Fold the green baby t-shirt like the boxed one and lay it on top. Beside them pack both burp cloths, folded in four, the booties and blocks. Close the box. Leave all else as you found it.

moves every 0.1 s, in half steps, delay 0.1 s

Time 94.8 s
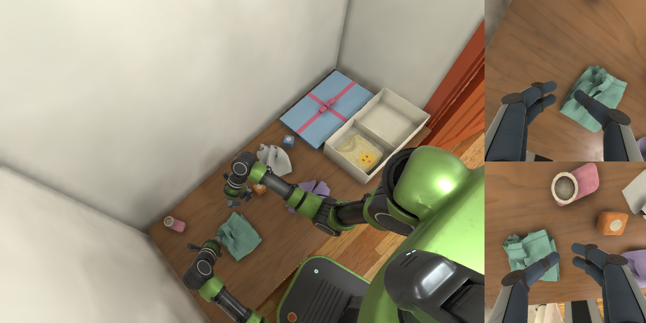C563 R455788343505600494578500562020t500481644i512519646m488519646e537750311 L427788294490598514537491593026t500522646i512479647m488479647e490754213

R518496506510504507500 L465494524481516488500
R513498502 L474494521486512492500
R509498502505502504500 L486496512492508494500
hold
hold
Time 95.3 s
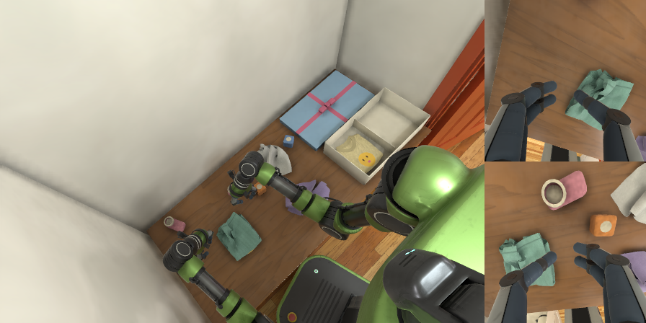C563 R459787345500600499580500560025t500478645i512521647m488521647e542752309 L420787298499600501547500588026t500522646i512479647m488479647e476749226

R501498498500500500500
hold
hold
R521498508 L515506504500506500500t500501500i500499500m500499500
R543498520500502500500 L530512507501514498500
R572496534500506500500 L547522510503526500500
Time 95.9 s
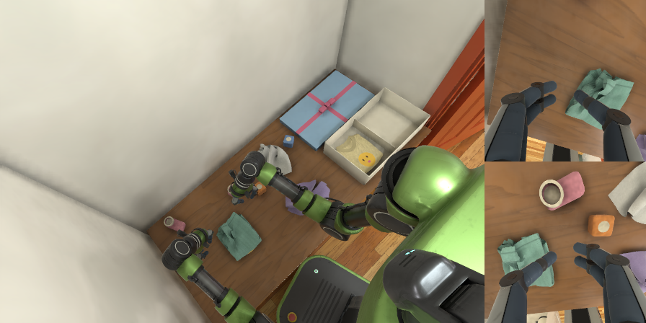C563 R460787346500600500580500560025t500478645i512521647m488521647e543752308 L421788298500600501549500587027t500522646i512479647m488479647e475749226

R593496542500508500500 L554528511504534498500
R606498545500510500500 L553534510505534496500
R612498544500510500500 L546534509505530496500
R613498539500512500500 L536534509505524496500
R614498538501514498500 L528534506502520497500
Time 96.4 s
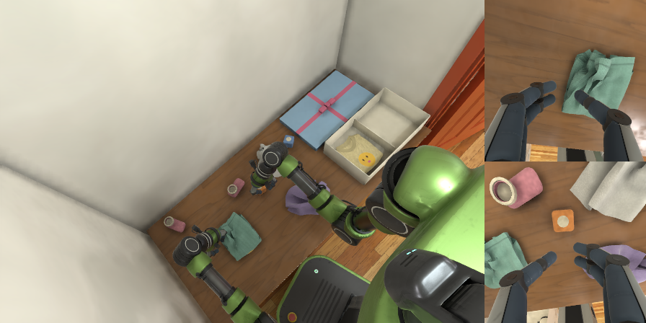C563 R481787355499600500584501555025t500478645i512521647m488521647e552754305 L431794301502600503567496574028t500523646i512478647m488478647e479750225

R615500536501516498500 L522536504502516497500
R615500533501516498500 L516538505502514497500
R607500530501518498500 L510540503
R598502526500518497500 L504540501
R580502520500516497500 L501534498
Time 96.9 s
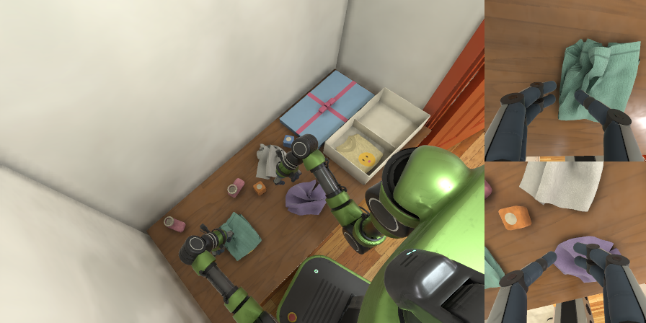C563 R505787363499600500590501544025t500478645i512521647m488521647e560755298 L435803302505600504575494566028t500523646i512478647m488478647e479750226

R561502516501514498500 L501526498
R537500508 L501516498
hold
R506498499
hold
